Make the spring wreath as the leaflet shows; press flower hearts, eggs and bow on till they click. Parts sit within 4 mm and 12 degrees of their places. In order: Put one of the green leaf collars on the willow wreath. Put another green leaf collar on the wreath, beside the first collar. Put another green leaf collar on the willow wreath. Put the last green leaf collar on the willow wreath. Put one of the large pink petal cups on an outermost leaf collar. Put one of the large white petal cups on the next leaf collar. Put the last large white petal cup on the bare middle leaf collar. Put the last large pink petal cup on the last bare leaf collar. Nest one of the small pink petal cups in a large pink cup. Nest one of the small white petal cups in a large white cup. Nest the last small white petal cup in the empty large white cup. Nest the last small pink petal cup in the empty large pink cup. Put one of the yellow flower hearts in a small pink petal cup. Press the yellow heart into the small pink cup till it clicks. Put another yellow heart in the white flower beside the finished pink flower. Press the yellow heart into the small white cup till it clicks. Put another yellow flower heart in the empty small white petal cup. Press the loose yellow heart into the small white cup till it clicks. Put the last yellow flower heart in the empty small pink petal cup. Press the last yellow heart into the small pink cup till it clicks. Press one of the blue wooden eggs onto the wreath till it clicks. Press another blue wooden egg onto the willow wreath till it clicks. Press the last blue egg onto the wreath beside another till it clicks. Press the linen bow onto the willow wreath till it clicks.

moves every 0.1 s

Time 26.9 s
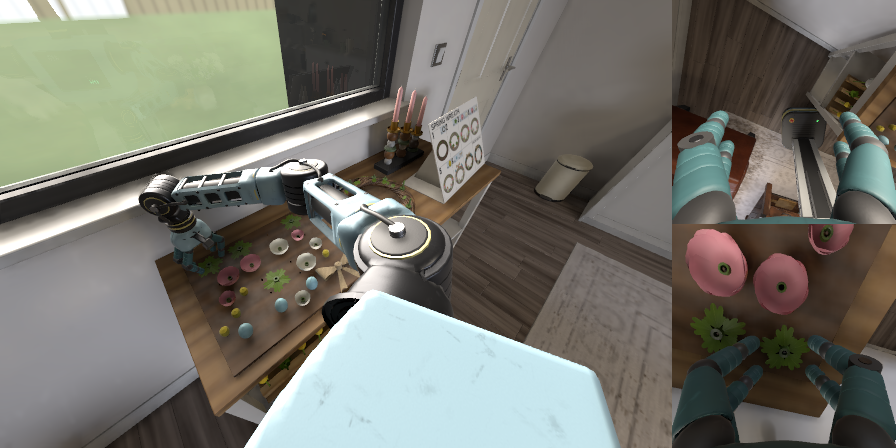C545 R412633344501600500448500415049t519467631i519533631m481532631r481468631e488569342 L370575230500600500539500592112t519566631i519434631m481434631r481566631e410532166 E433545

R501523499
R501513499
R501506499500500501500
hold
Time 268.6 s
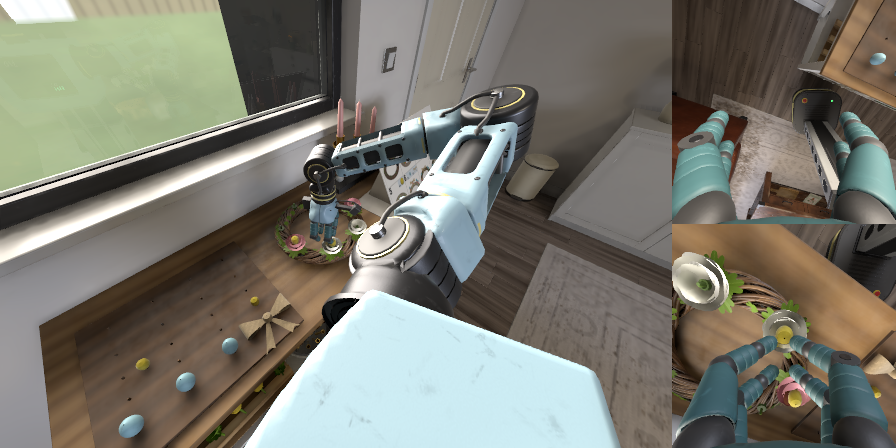C545 R495620356500600500476500403010t519486631i519513631m481513631r481487631e563537336 L404575186500600500539500592112t519566631i519434631m481434631r481566631e434545121 E433545

Rt500504500i500495500m500495500r500505500
Rt500504500i500495500m500495500r500505500
Rt500504500i500495500m500495500r500505500
Rt500504500i500495500m500495500r500505500
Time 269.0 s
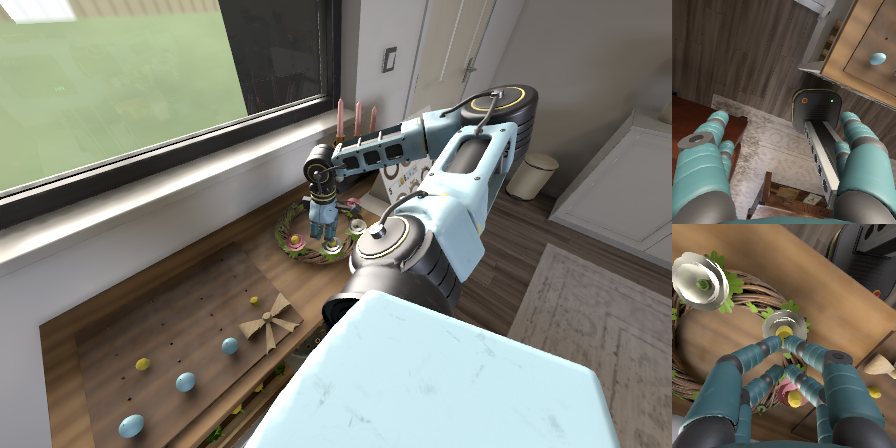C545 R495620356500600500476500403000t519491631i519507631m481507631r481492631e563537336 L404575186500600500539500592112t519566631i519434631m481434631r481566631e434545121 E433545

Rt500504500i500496500r500504500
Rt500501500i500498499m500497499r500502499
R501501499t500508496i500487493m500485493r500514493
R501503499t500504498i500494497m500492497r500507497
R501504499m500493497
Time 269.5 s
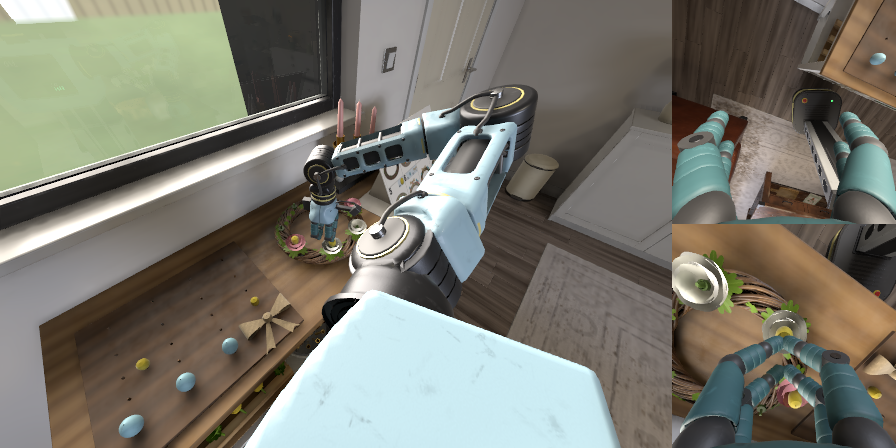C545 R495621356500600500476500403000t519493631i519505631m481506632r481494631e563537336 L404575186500600500539500592112t519566631i519434631m481434631r481566631e434545121 E433545

Rt500503499
R501502500
Rt500503499m500494497r500506497
Rt500502499
R501501500t500504499i500492497m500491496r500509496
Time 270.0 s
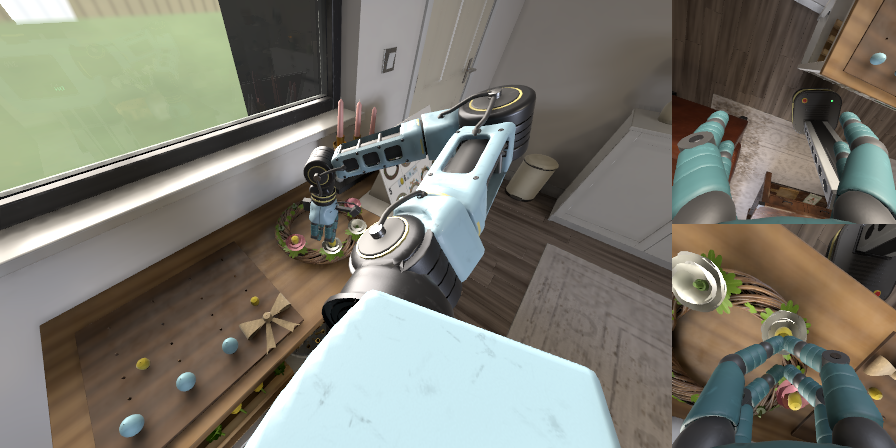C545 R495621356500600500476500403000t519494630i519505630m481506631r481494631e562537336 L404575186500600500539500592112t519566631i519434631m481434631r481566631e434545121 E433545

hold
Rm500490496r500510496
R501503500t500504498
R501505500
R501507500
R501509500
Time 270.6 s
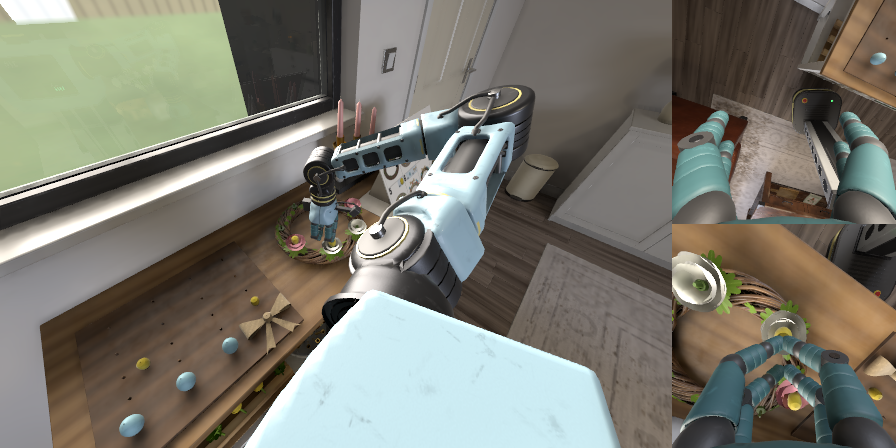C545 R495621356501600500476500403000t519494630i519504630m481505632r481494631e562537337 L404575187500600500539500592112t519566631i519434631m481434631r481566631e434545121 E433545

R501510501
Ri500493497
R501508501
R501505501
